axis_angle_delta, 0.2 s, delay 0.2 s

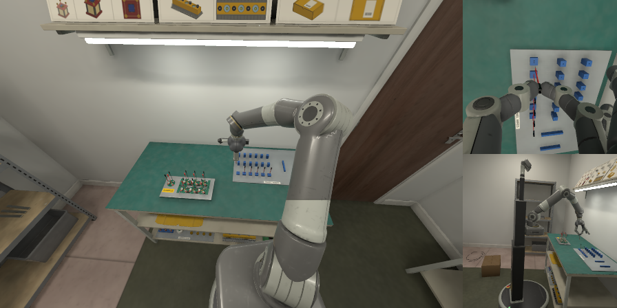R 665 36 214, 17 -3 -99, 97 -20 17, 0, tips 0 -13 175, 30 98 175, 0 10 178, -30 105 172. Base. Head -7 46. Camera 20 147 897, 69 -9 -72, -12 -99 0

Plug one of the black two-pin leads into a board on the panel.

position: -1.3 5.7 7.1; rotation: 0.18 0.98 -0.03 0.8; thumb: 0.0 1.0 -0.5; index: 0.0 -0.2 0.1; middle: 0.0 -1.7 -0.8; ring: 0.0 0.3 -0.2
base: 0.0 0.0 0.0
